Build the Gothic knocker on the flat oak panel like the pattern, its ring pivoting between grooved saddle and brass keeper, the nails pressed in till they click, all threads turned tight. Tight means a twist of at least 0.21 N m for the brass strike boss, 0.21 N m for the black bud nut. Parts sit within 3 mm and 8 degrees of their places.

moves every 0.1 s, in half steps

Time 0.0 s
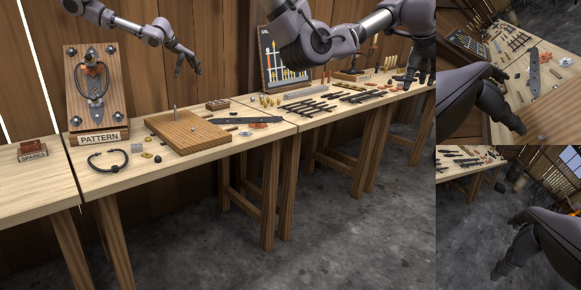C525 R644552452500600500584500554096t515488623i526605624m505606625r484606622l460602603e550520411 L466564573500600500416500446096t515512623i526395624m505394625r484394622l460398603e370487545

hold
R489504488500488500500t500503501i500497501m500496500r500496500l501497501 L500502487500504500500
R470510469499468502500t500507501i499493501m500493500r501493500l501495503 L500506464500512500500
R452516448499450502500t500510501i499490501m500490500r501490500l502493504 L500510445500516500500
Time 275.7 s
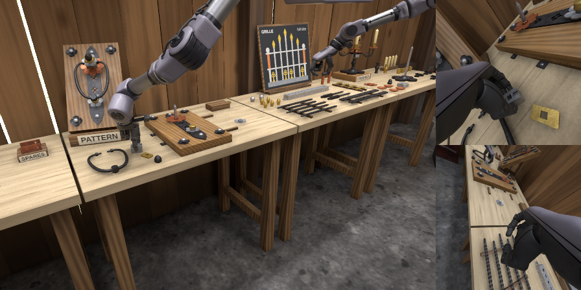C525 R621573587500600500401500512007t515531609i522561610m505544574r489540566l473537560e710488553 L417619503499600503518503402025t515474624i522435626m505434626r489460566l473462559e481524458

Lt500496501i500501500
Lt500496499i500503499m500504499
Lt501488496i499507497m500508497r500500498l500500498
L500494500t502481493i499511496m500511496r500500497
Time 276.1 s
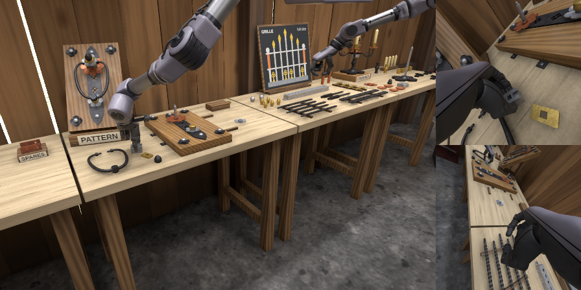C525 R621573587500600500401500512007t515531609i522561610m505544574r489540566l473537560e710488553 L417619503499600503518503402022t515473624i522436625m505436625r489460565l473462558e481524457

L500486500t502480493i499511496l500500497
L498478499t502479494i499511497m500510497r500500497
L497472501t502480494r500500497l500500498
L498464499l500500498
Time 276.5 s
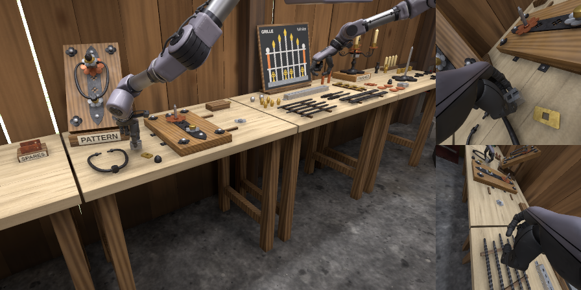C525 R621573587500600500401500512007t515531609i522561610m505544574r489540566l473537560e710488553 L417615503499600503518503402021t515472624i522437625m505436625r489459561l473462556e482523453

L500462500r500500497l500500498
L500476500
Lr500499497l500499498
hold
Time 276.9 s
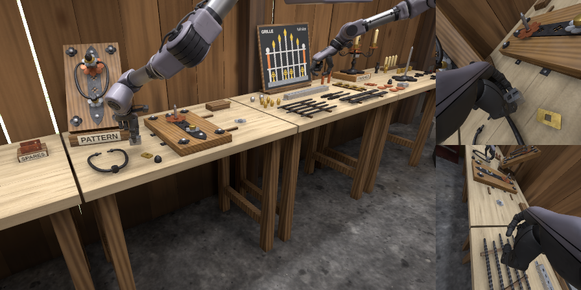C525 R621573587500600500401500512007t515531609i522561610m505544574r489540566l473537560e710488553 L417611503499600503518503402021t515472624i522437625m505436625r488459558l473462553e482521448

L500498500
Lr500499498l500499498
L501494503
L506478514500498500500
L515458532500494500500
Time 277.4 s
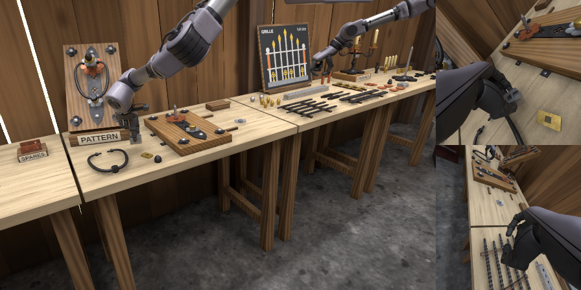C525 R621573587500600500401500512007t515531609i522561610m505544574r489540566l473537560e710488553 L417610504499600503518503402021t515472624i522437625m505437625r488458556l472460551e482520446

L527448558500490500500
L539446579500486500500
L546452592502484501500
L545458594501484503500
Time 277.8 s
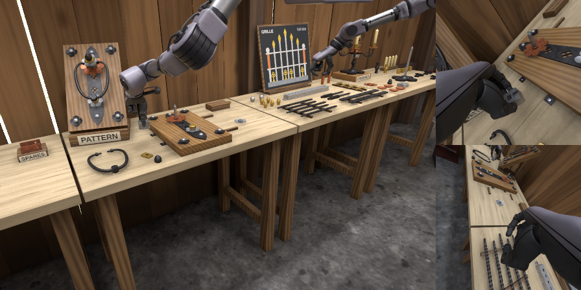C525 R621573587500600500401500512007t515531609i522561610m505544574r489540566l473537560e710488553 L425598519499600502528503404021t515472624i522437625m505437625r488458556l472460551e487522443

L546460596499484502500
L546464596500484500500
L546468596500482500500
L546472596499482502500
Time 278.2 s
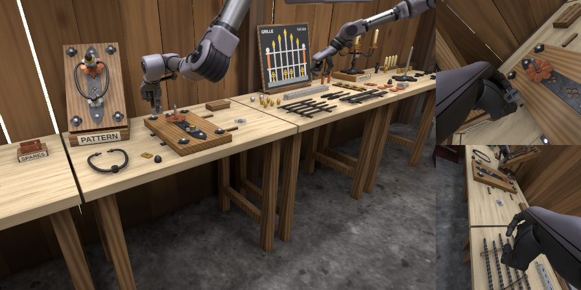C525 R621573587500600500401500512007t515531609i522561610m505544574r489540566l473537560e710488553 L435591540498600502539503408021t515472624i522437625m505437625r488458556l472460551e497534455

L549474600499484502500
L546478596500484500500
L543484593500484500500
L539494579499488502500
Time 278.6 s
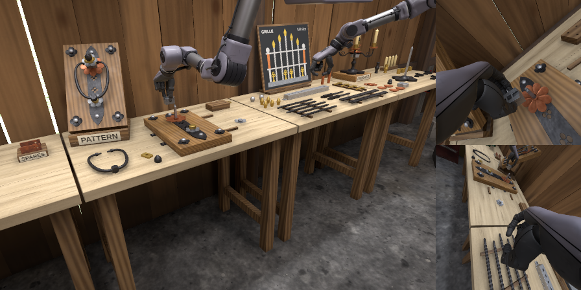C525 R621573587500600500401500512007t515531609i522561610m505544574r489540566l473537560e710488553 L445586560497600501550503414021t515472624i522437625m505437625r488458556l472460551e511543477

L526508551499492502500
L510520521
L501516503
L500506500
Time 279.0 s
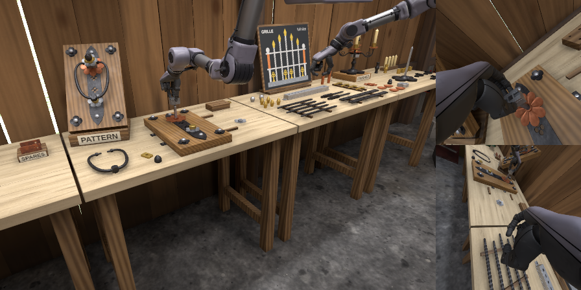C525 R621573587500600500401500512007t515531609i522561610m505544574r489540566l473537560e710488553 L449589567497600501554503416021t515472624i522436625m505437625r488458556l472460551e516544485

hold
hold
L498498499
L496500498503502499500
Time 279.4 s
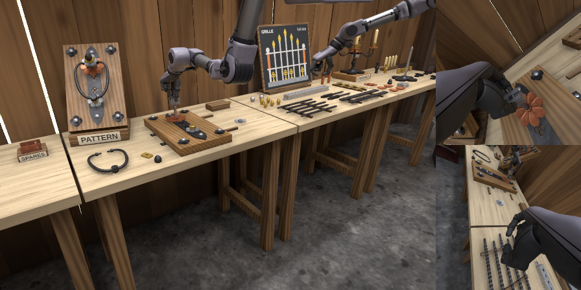C525 R621573587500600500401500512007t515531609i522561610m505544574r489540566l473537560e710488553 L449589567497600501553503415021t515472624i522436625m505437625r488458556l472460551e516544485

L495502497505502498500
L496506498503502499500
L500508500
L501510503
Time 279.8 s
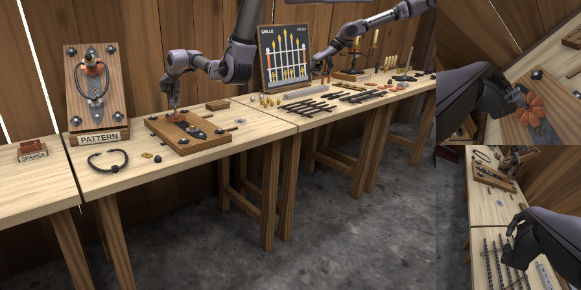C525 R621573587500600500401500512007t515531609i522561610m505544574r489540566l473537560e710488553 L448591567497600503552504415021t515472624i522436625m505437625r488458556l472460551e515544484

L500510500
L500508500
L500510500
L500510500
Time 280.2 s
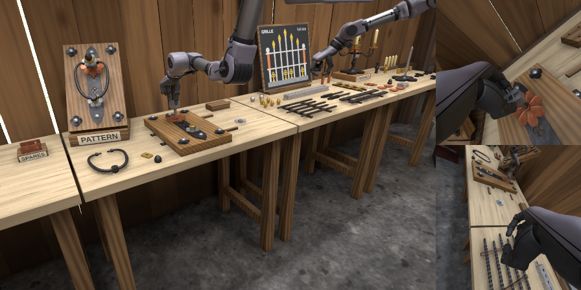C525 R621573587500600500401500512007t515531609i522561610m505544574r489540566l473537560e710488553 L448593567497600503552504415021t515472624i522436625m505437625r488458556l472460551e515544484

L499510502
L499508502
L498508499
L498510499
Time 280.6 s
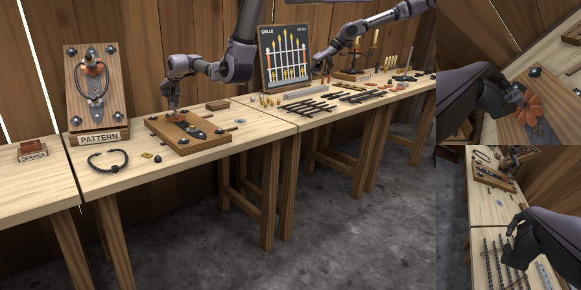C525 R621573587500600500401500512007t515531609i522561610m505544574r489540566l473537560e710488553 L448596567497600503552504415021t515472624i522436625m505437625r488458556l472460551e515544485

L500510500
L500510500
L498510499
L500510500
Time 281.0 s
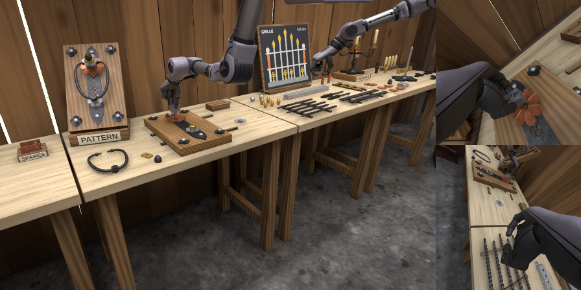C525 R621573587500600500401500512007t515531609i522561610m505544574r489540566l473537560e710488553 L448598567497600503552504415021t515472624i522436625m505437626r488458556l472460551e516544485

L500510500
L498510499
L498510499
L498510499
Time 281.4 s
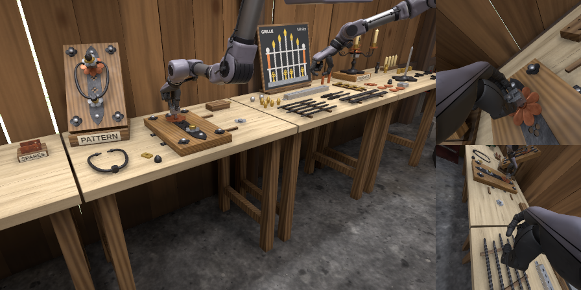C525 R621573587500600500401500512007t515531609i522561610m505544574r489540566l473537560e710488553 L448601567497600503552504415021t515472624i522436625m505437625r488458556l472460551e516544485

L500510500
L500510500
L498510499
L498508499
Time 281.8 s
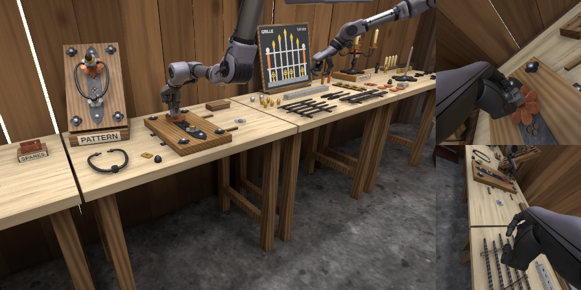C525 R621573587500600500401500512007t515531609i522561610m505544574r489540566l473537560e710488553 L448603567497600503552504415021t515472624i522436625m505437625r488458556l472460551e516544486

L498508499
L498510499
L498510499
L498510499
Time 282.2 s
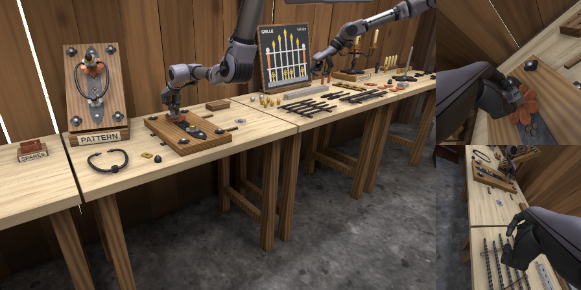C525 R621573587500600500401500512007t515531609i522561610m505544574r489540566l473537560e710488553 L448605567497600503552504415021t515472624i522436625m505437625r488458556l472460551e516544486

L498510499
hold
L500498500
hold
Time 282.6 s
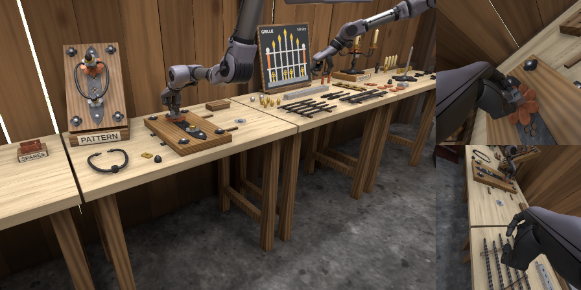C525 R621573587500600500401500512007t515531609i522561610m505544574r489540566l473537560e710488553 L448606567497600503552504415020t515472624i522437625m505437625r488458556l472460551e516544487

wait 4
Lt503481494i499510497m500508496r500499500l500499500
L498500499t501491498i500504499m500504498
Lt500501500i500499500m500500501r500501500l500501500
L500496500m500499500r500501500l500501500
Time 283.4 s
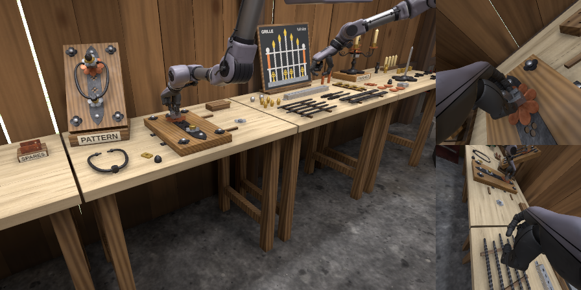C525 R621573587500600500401500512007t515531609i522561610m505544574r489540566l473537560e710488553 L448606567497600503552504415023t515474624i522435626m505436626r488458556l472460551e516544487

L500476500m500499500
L500454500
L498440499t500501500i500499500m500499500
L498440495t500504500i501495500m500494500r500501505l500501504
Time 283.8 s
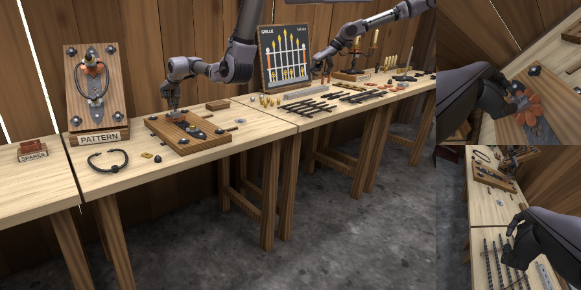C525 R621573587500600500401500512007t515531609i522561610m505544574r489540566l473537560e710488553 L448596567497600503552504415024t515474624i522435625m505435626r488458556l472461551e516544485

L495450484t500508500i501491500m500491500r500501506l500502505
L489466468i501491500m500491500r500500507l500501506
L476484439497500496500t500504500r500501506l500501505
L466492414496500496500i500498500
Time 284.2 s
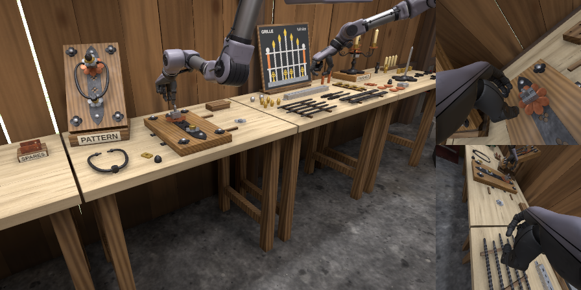C525 R621573588500600500401500512007t515531609i522561610m505544574r489540566l473537560e710488553 L445590560498600502552503415040t515481624i523426625m505425626r489459563l473462557e512543476

L460498405r500501503
L462504401496500498500
L462510401496498496500
L461510403496498496500
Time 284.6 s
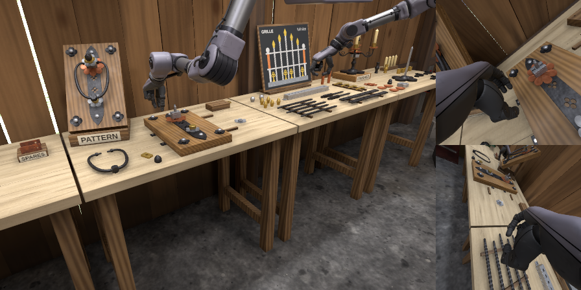C525 R621573587500600500401500512007t515531609i522561610m505544574r489540566l473537560e710488553 L436591536500600499553499415041t515481624i523425625m505425626r489460566l473463559e501536455

L461512403495500497500
L460514400495500497500
L460514400496500496500
L461514403
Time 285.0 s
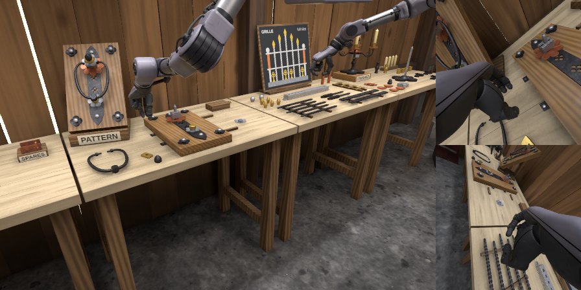C525 R621573587500600500401500512007t515531609i522561610m505544574r489540566l473537560e710488553 L428593515503600495553495415041t515481624i523425625m505425626r489460566l473463559e491523438

L461516403496498498500
L462518401495498497500
L463520404495500497500
L463520404495500497500
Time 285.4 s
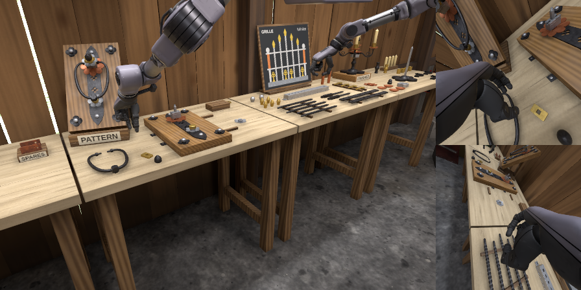C525 R621573587500600500401500512007t515531609i522561610m505544574r489540566l473537560e710488553 L420597494505600492553491416041t515481624i523425625m505425626r489460566l473463559e484509429

L461522403495498497500
L459524402496498496500
L461528403496500496500
L464528411496500498500
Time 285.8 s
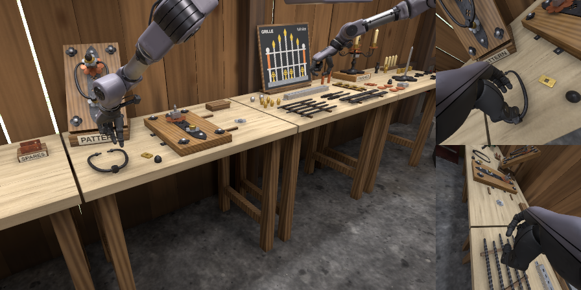C525 R621573587500600500401500512007t515531609i522561610m505544574r489540566l473537560e710488553 L412602475507599490554487417041t515481624i523425625m505425626r489460566l473463559e479504429

L473530429496500498500
L483528454
L493518479
L499508493
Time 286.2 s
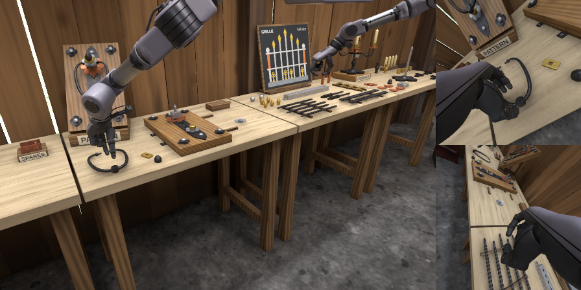C525 R621573587500600500401500512007t515531609i522561610m505544574r489540566l473537560e710488553 L408607464508599489554486417041t515481624i523425625m505425626r489460566l473463559e478507434

hold
hold
B499501500
B493505500
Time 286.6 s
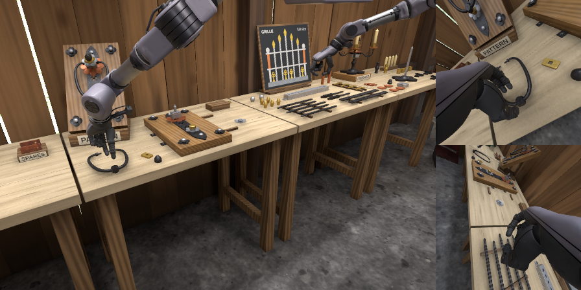C525 R621573587500600500401500512007t515531609i522561610m505544574r489540566l473537560e710488553 L408608464508599488553486417041t515481624i523425625m505425626r489460566l473463559e478507434

B481513500
B468522500
B459529500
B454532500
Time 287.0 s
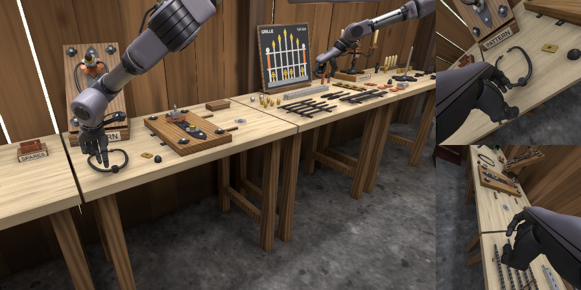C525 R620573570500600500401500512007t515531609i522561610m505544574r489540566l473537560e709488539 L407608446508599488553485417041t515481624i523425625m505425626r489460566l473463559e477507419

B455531500
B461527500
B472519500
B484510500
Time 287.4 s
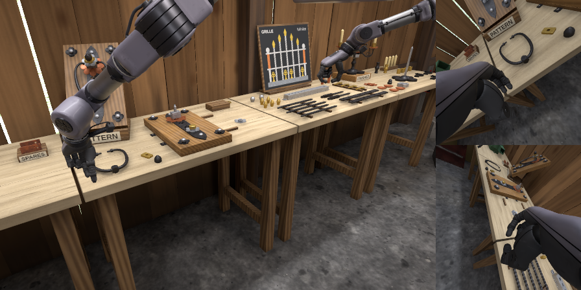C525 R619574552500600500401500512007t515531609i522561610m505544574r489540566l473537560e708488518 L406607428508599488554486417041t515481624i523425625m505425626r489460566l473463559e476507399

hold
hold
L498500504
hold
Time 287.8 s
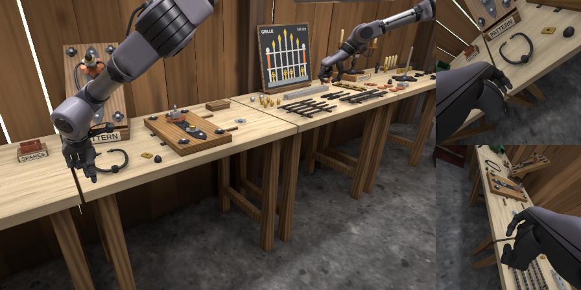C525 R620573551500600500401500512007t515531609i522561610m505544574r489540566l473537560e708488517 L406608427508599488553486417041t515481624i523425625m505425626r489460566l473463559e476507398

hold
hold
L502496528
L502490559
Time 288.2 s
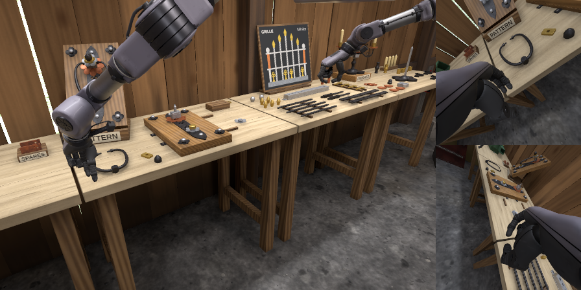C525 R620573551500600500401500512007t515531609i522561610m505544574r489540566l473537560e708488517 L406607431508599488553486417041t515481624i523425625m505425626r489460566l473463559e476508398

L504488587500502500500
L506490601
L507494604500502500500
L505498603499502502500
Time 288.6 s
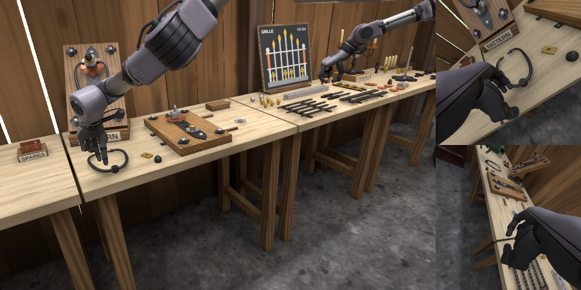C525 R620573551500600500401500512007t515531609i522561610m505544574r489540566l473537560e708488517 L407605452508599488552485416041t515481624i523425625m505425626r489460566l473463559e478514403

L504506582499502502500
L505512558
L502510528
hold
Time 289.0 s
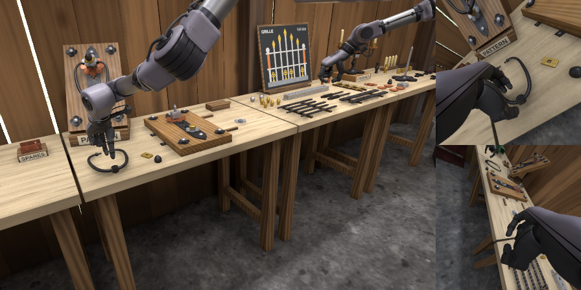C525 R620573551500600500401500512007t515531609i522561610m505544574r489540566l473537560e708488517 L408607463507599487552485416041t515481624i523425625m505425626r489460566l473463559e480522412

hold
hold
L500526500
L500552500501500498500
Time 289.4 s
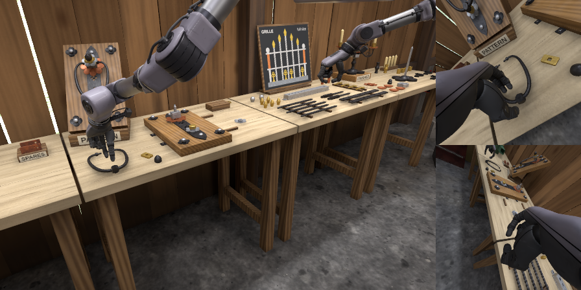C525 R619573551500600500401500512007t515531609i522561610m505544574r489540566l473537560e708488517 L408611462507599487552485416041t515481624i523425625m505425626r489460566l473463559e481523414

L501558503
L500550500
L500540500
L502530501t500498500i500502500m500502500
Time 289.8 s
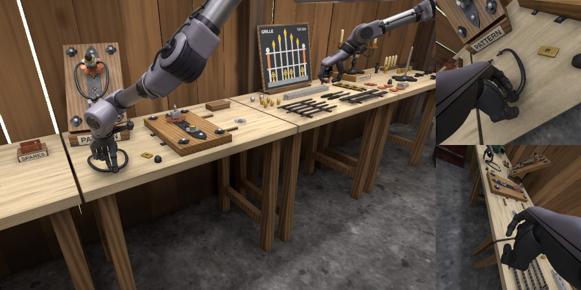C525 R620573551500600500401500512007t515531609i522561610m505544574r489540566l473537560e708488517 L408621463508599488552485416041t515481624i523425625m505425626r489460566l473463559e480526425

L500516500t500495500i500505500m500506500
Li500505500
Lt500496500i500505500m500506500
L500502500t500496500i499505500m500506500
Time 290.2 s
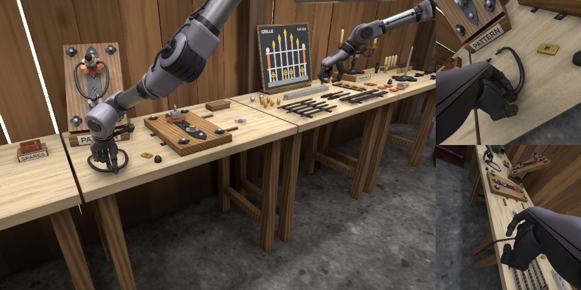C525 R620573551500600500401500512007t515531609i522561610m505544574r489540566l473537560e708488517 L408622462508599488552485416031t515477624i522430625m505431626r489460566l473463559e480527428

Li499505500m500506500
Lt500496500i499506500m500506499
Lt500496500i499506500m500501499
L501500498t500496500i500500499
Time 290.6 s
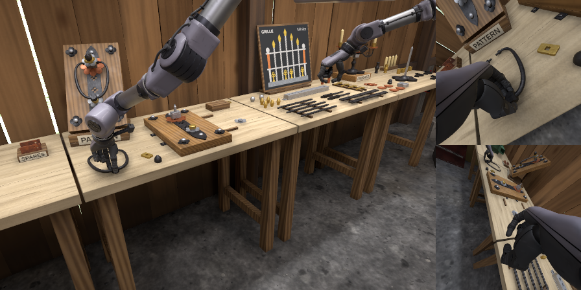C525 R620573551500600500401500512007t515531609i522561610m505544574r489540566l473537560e708488517 L408622463508599488552485416021t515473624i522436626m505436625r489460566l473463559e480527428

Lt500496500i500498500
Lt500492498i499507498m500505499
Lt502476491i499517495m500514495r500500497l500499498
L500498500t505461480i498525490m500521490l500500497
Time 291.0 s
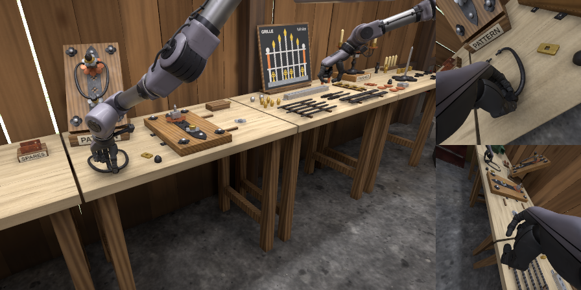C525 R620573551500600500401500512007t515531609i522561610m505544574r489540566l473537560e708488517 L408622463508599488552485416017t515469624i522437625m505438625r489460565l473462558e480527428

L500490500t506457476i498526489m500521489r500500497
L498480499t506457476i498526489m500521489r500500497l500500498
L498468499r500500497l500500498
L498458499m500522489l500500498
